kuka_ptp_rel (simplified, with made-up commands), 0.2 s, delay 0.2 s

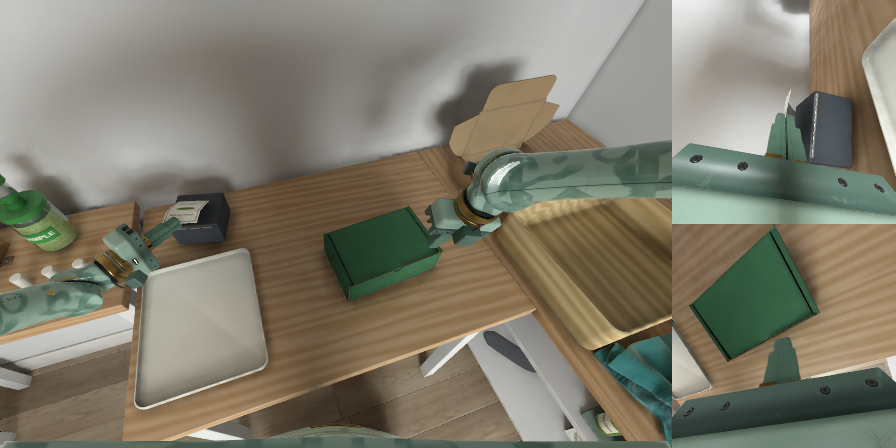R joints 98 45 -123 105 95 -52 73, 462 -197 159, 16 22 -96, 8 -98 -21, 0. L joints 43 58 -88 67 36 55 -85, 531 362 126, 83 -55 -7, -7 3 -100, 0. Torso joints 423. Base. Head 0 52. Camera 115 0 653, 62 0 -78, 0 -100 0

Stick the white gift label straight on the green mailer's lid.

R: PTP_REL {A1 0.00, A2 -0.09, A3 0.08, A4 -0.21, A5 0.20, A6 -0.04, A7 -0.17}
L: PTP_REL {A1 -4.90, A2 -0.13, A3 6.47, A4 10.58, A5 14.40, A6 -7.83, A7 -14.25}
L: GRIP(0.0)
